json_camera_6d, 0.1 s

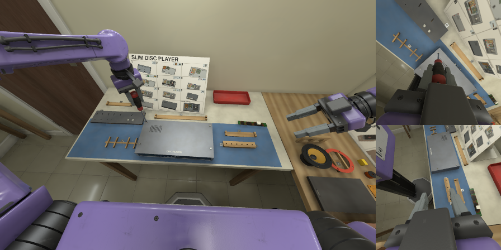R 344 1 401, -70 36 61, 7 -82 57, 55. L -221 -108 540, -1 57 82, 83 -45 32, 30. Base. Head 2 55. Camera 590, 0 -57 -82
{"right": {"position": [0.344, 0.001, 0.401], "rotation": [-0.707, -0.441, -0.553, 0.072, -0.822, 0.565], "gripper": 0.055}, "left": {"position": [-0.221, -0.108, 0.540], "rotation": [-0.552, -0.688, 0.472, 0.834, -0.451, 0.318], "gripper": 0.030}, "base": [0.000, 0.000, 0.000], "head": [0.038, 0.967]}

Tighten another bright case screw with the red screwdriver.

{"right": {"position": [0.344, 0.001, 0.402], "rotation": [-0.707, -0.442, -0.552, 0.072, -0.821, 0.566], "gripper": 0.055}, "left": {"position": [-0.220, -0.107, 0.543], "rotation": [0.174, -0.811, 0.559, 0.985, 0.141, -0.101], "gripper": 0.021}, "base": [0.000, 0.000, 0.000], "head": [0.038, 0.967]}
